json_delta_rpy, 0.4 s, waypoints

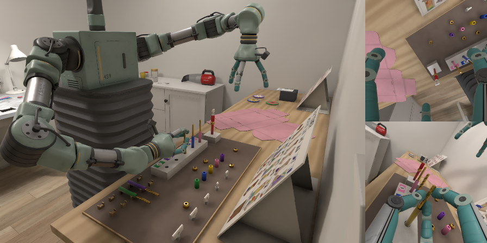R 414 30 917, 13 99 1, 99 -13 2, 14, tips 0 -9 147, 15 10 147, -15 10 147. L 564 234 1096, 0 0 -100, 0 -100 0, 142, tips 0 82 147, 71 -41 147, -71 -41 147. Base. Camera 846 -640 1274, -51 78 -35, 84 54 0

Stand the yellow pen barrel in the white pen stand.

{"right": {"position": {"x": -0.2, "y": -0.4, "z": -2.1}, "rotation": {"roll": -0.1, "pitch": 0.0, "yaw": 0.0}, "grip": 0.00, "thumb": {"thumb_x": 0.0, "thumb_y": 8.2, "thumb_z": -4.0}, "index": {"index_x": -0.5, "index_y": -6.7, "index_z": -2.3}, "middle": {"middle_x": 1.3, "middle_y": -6.9, "middle_z": -2.7}}, "left": {"position": {"x": 0.1, "y": 0.0, "z": -0.1}}}
